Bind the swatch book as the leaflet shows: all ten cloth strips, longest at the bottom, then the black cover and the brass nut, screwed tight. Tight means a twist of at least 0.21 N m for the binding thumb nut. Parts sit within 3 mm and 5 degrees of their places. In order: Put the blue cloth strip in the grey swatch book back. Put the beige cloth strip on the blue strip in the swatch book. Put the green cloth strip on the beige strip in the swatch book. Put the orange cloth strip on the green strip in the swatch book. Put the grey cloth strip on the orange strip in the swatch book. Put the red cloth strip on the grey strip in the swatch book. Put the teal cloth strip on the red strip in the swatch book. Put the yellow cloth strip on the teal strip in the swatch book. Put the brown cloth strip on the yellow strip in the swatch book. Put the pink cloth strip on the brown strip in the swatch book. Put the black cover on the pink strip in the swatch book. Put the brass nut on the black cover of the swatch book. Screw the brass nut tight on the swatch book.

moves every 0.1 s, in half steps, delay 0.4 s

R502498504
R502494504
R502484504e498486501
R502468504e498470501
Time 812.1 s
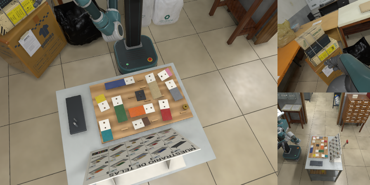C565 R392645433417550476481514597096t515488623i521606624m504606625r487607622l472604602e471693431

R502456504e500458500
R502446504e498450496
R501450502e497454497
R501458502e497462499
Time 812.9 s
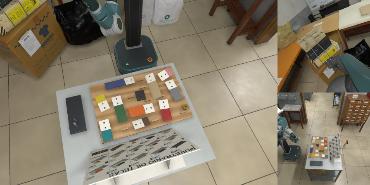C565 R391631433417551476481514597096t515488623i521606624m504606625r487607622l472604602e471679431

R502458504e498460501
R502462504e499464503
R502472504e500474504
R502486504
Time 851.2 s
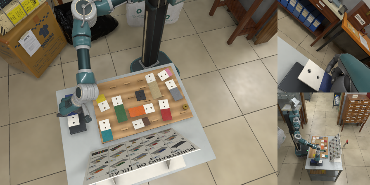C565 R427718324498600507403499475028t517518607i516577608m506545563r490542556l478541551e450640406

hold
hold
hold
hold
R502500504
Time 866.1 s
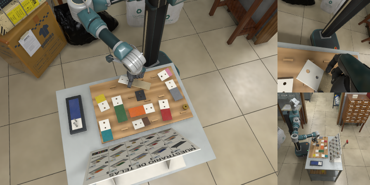C565 R493703358490593464514537592028t516518607i516577608m506545563r490543556l478542551e447638410

R438498469508448527500
R438498469510450526500
R438498469510450526500
R436498470510450526500
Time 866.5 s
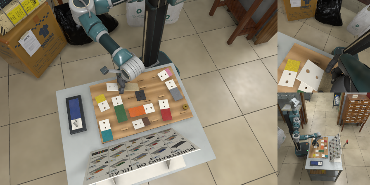C565 R479703351486593465472530591028t516518607i516577608m506545563r490543556l478542551e449638407

R436498470510450526500
R436498470512448526500
R438502469516448521500
R438506469523450516500e492500512
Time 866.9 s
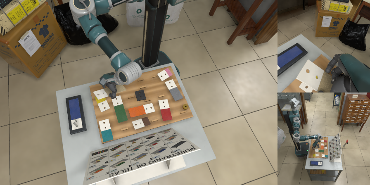C565 R463702343481592465431513571028t516518607i516577608m506545563r490543556l478542551e448638408

R438512469526450510500e493500510
R439516468529452502500e494500507
R442518469531452497500e497500503
R443522471532452492500
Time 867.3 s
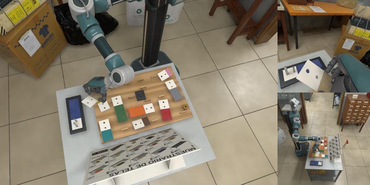C565 R449703336480593469409494540028t516518607i516577608m506545563r490543556l478542551e447637410

R444528473531454490500
R446534474527456488500
R460542479519460489500
R474544486510468493500
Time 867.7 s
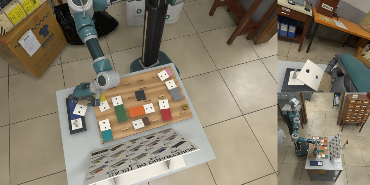C565 R438706330489598484401490508028t516518607i516577608m506545563r490543556l478542551e446637412

R489528494505482496500
hold
R502500504498498501500
hold
